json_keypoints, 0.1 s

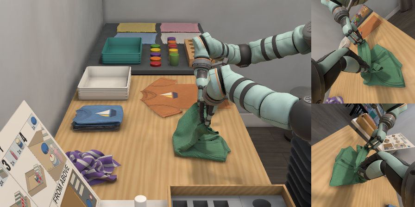R 506 -77 112, 1 6 -100, 19 98 6, 0, tips 14 37 102, 19 48 105, 4 48 105. L 506 59 112, 2 -6 -100, -30 95 -6, 0, tips 8 -35 105, 18 -38 104, 3 -45 107. Base. Camera 659 1193 662, 0 -92 -40, -100 0 0
{"right": {"points": [505.4, -83.7, 232.0, 504.3, -86.4, 111.6, 508.1, -66.8, 112.8], "thumb": [13.6, 36.6, 102.2], "index": [18.8, 48.1, 105.4], "middle": [4.3, 48.2, 104.7]}, "left": {"points": [504.0, 66.2, 232.3, 503.0, 68.6, 111.9, 509.0, 49.6, 113.1], "thumb": [8.0, -35.4, 105.0], "index": [17.7, -38.3, 104.2], "middle": [3.3, -45.3, 107.0]}, "base": [0.0, 0.0, 0.000]}

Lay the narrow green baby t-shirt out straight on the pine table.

{"right": {"points": [520.5, -80.7, 247.5, 519.2, -85.5, 127.2, 523.7, -66.1, 128.0], "thumb": [17.6, 63.2, 86.7], "index": [15.8, 25.6, 94.0], "middle": [3.9, 37.8, 99.0]}, "left": {"points": [519.2, 65.4, 246.8, 518.0, 69.9, 126.5, 524.4, 50.9, 127.4], "thumb": [17.8, -72.7, 83.0], "index": [14.6, -16.9, 91.2], "middle": [4.4, -29.4, 98.2]}, "base": [-0.1, 0.0, 0.000]}
